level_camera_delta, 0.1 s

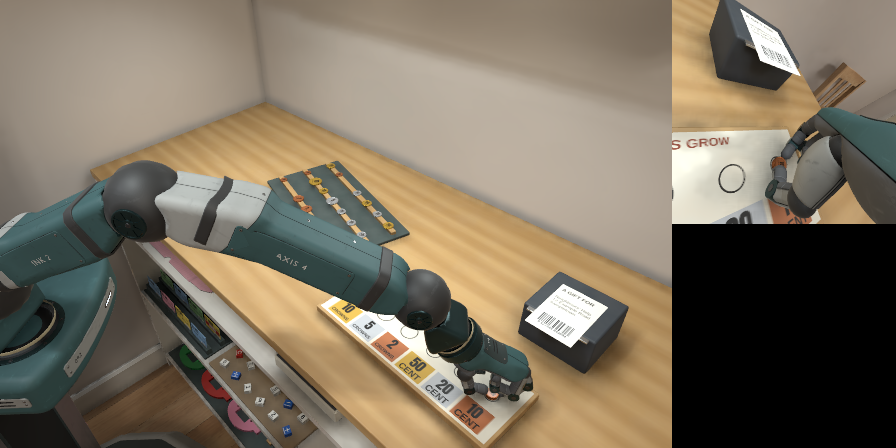R 194 677 460, 0 100 0, 99 0 -15, 5, tips 18 32 107, 18 60 108, 7 45 63. Camera 694, -3 60 80, 100 6 0

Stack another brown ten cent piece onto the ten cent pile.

R500500500500500500504t500497500i500503500m500500500
